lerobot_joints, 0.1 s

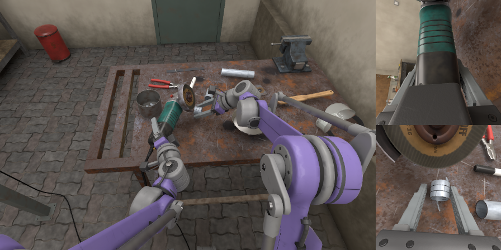R joints 6 27 117 45 69 89, 578 -88 23, 33 62 -71, 93 -34 13, 43. L joints -30 4 140 -73 44 14, 458 68 86, 92 22 -34, -20 -48 -85, 59. Torso joints 279. Camera 33 -5 665, 59 -4 -80, -7 -100 0
{"right_j1.pos": 6.3, "right_j2.pos": 27.2, "right_j3.pos": 116.9, "right_j4.pos": 45.2, "right_j5.pos": 69.3, "right_j6.pos": 89.0, "right_grip.pos": 54, "left_j1.pos": -29.5, "left_j2.pos": 3.6, "left_j3.pos": 140.2, "left_j4.pos": -72.7, "left_j5.pos": 43.6, "left_j6.pos": 14.2, "left_grip.pos": 74, "t1.pos": 279.5}

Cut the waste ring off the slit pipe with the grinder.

{"right_j1.pos": 5.8, "right_j2.pos": 23.6, "right_j3.pos": 120.3, "right_j4.pos": 45.7, "right_j5.pos": 62.2, "right_j6.pos": 82.6, "right_grip.pos": 54, "left_j1.pos": -27.7, "left_j2.pos": 0.5, "left_j3.pos": 137.3, "left_j4.pos": -64.5, "left_j5.pos": 40.1, "left_j6.pos": 15.2, "left_grip.pos": 62, "t1.pos": 279.7}
